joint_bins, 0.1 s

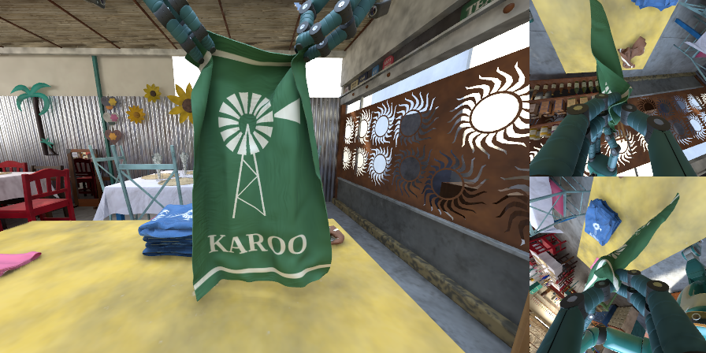R joints 123 67 -89 91 -41 63 3, 481 -61 1242, 14 62 -77, -68 -51 -53, 0, tips 0 -7 145, 12 4 147, -12 3 147. L joints 95 66 -47 97 110 -76 -118, 491 96 1242, 29 -60 -75, 96 13 26, 0, tips 0 1 144, 12 -3 147, -12 -3 147. Torso joints 484. Base. Head 0 10. Camera 201 0 1098, 99 0 -17, 0 -100 0

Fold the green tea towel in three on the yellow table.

124 130 128 131 132 122 135 0 128 128 128 128 128 128 128 128 128 133 127 126 127 125 123 131 0 128 128 128 128 128 128 128 128 128 128 128 128 128 128 128
